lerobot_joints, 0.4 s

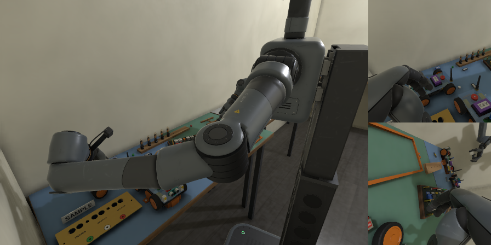R joints -29 71 -1 117 107 -40 -110, 402 -360 94, 52 1 -85, 0 100 1, 76, tips 17 0 124, 28 93 125, 6 93 124, -13 40 67. L joints 3 72 -7 66 -59 68 138, 501 469 231, -15 -44 -89, -95 31 0, 68, tips 17 -4 124, 27 -89 124, 6 -88 124, -13 -40 66. Torso joints 790. Base. Camera 5 802 632, 46 -78 -42, -87 -50 -4
{"right_j1.pos": -29.2, "right_j2.pos": 71.0, "right_j3.pos": -0.8, "right_j4.pos": 116.8, "right_j5.pos": 106.7, "right_j6.pos": -40.2, "right_j7.pos": -109.6, "right_grip.pos": 79, "right_thumb_x.pos": 16.9, "right_thumb_y.pos": 0.4, "right_thumb_z.pos": 123.6, "right_index_x.pos": 27.8, "right_index_y.pos": 92.9, "right_index_z.pos": 124.9, "right_middle_x.pos": 5.6, "right_middle_y.pos": 93.2, "right_middle_z.pos": 124.4, "right_ring_x.pos": -13.1, "right_ring_y.pos": 40.3, "right_ring_z.pos": 66.7, "left_j1.pos": 2.9, "left_j2.pos": 72.3, "left_j3.pos": -6.9, "left_j4.pos": 66.2, "left_j5.pos": -59.5, "left_j6.pos": 68.3, "left_j7.pos": 137.9, "left_grip.pos": 71, "left_thumb_x.pos": 17.2, "left_thumb_y.pos": -4.0, "left_thumb_z.pos": 123.8, "left_index_x.pos": 27.4, "left_index_y.pos": -88.9, "left_index_z.pos": 124.2, "left_middle_x.pos": 5.6, "left_middle_y.pos": -88.4, "left_middle_z.pos": 124.2, "left_ring_x.pos": -13.1, "left_ring_y.pos": -40.1, "left_ring_z.pos": 66.3, "t1.pos": 790.3, "forward.pos": 0.0, "left.pos": 0.0, "turn_left.pos": 0.0}

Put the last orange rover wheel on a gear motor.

{"right_j1.pos": -26.5, "right_j2.pos": 67.1, "right_j3.pos": -4.6, "right_j4.pos": 110.3, "right_j5.pos": 105.5, "right_j6.pos": -40.2, "right_j7.pos": -111.4, "right_grip.pos": 80, "right_thumb_x.pos": 17.1, "right_thumb_y.pos": 0.7, "right_thumb_z.pos": 123.6, "right_index_x.pos": 27.8, "right_index_y.pos": 92.7, "right_index_z.pos": 124.8, "right_middle_x.pos": 5.6, "right_middle_y.pos": 93.4, "right_middle_z.pos": 124.4, "right_ring_x.pos": -13.2, "right_ring_y.pos": 40.4, "right_ring_z.pos": 66.6, "left_j1.pos": 2.8, "left_j2.pos": 72.3, "left_j3.pos": -6.9, "left_j4.pos": 66.2, "left_j5.pos": -59.4, "left_j6.pos": 68.3, "left_j7.pos": 137.8, "left_grip.pos": 71, "left_thumb_x.pos": 17.5, "left_thumb_y.pos": -4.4, "left_thumb_z.pos": 123.7, "left_index_x.pos": 27.4, "left_index_y.pos": -89.2, "left_index_z.pos": 124.1, "left_middle_x.pos": 5.6, "left_middle_y.pos": -88.6, "left_middle_z.pos": 124.2, "left_ring_x.pos": -13.3, "left_ring_y.pos": -40.1, "left_ring_z.pos": 66.0, "t1.pos": 790.3, "forward.pos": 0.0, "left.pos": 0.0, "turn_left.pos": 0.0}
